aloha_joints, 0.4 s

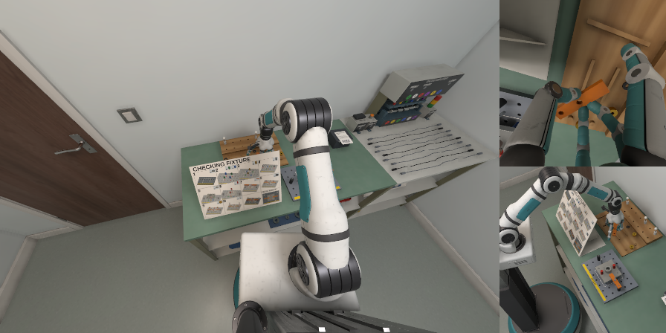R joints -10 49 85 0 46 31, 661 106 89, 0 0 -100, 93 -37 0, 18, tips 0 -18 144, 90 -29 145, 8 14 144, -9 14 144, -89 -29 145. Torso joints 774. Base. Camera 17 188 860, 59 0 -81, 0 -100 0
[-0.172, 0.848, 1.490, 0.005, 0.804, 0.543, 0.11, 0.000, -0.018, 0.144, 0.090, -0.029, 0.145, 0.008, 0.014, 0.144, -0.009, 0.014, 0.144, -0.089, -0.029, 0.145, 0.774, 0.000, 0.000, 0.000]

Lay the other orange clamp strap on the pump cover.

[-0.105, 0.790, 1.575, -0.001, 0.780, 1.112, 0.02, 0.000, 0.003, 0.131, 0.090, -0.028, 0.145, 0.006, -0.004, 0.134, -0.005, -0.004, 0.134, -0.089, -0.029, 0.145, 0.774, 0.000, 0.000, 0.000]
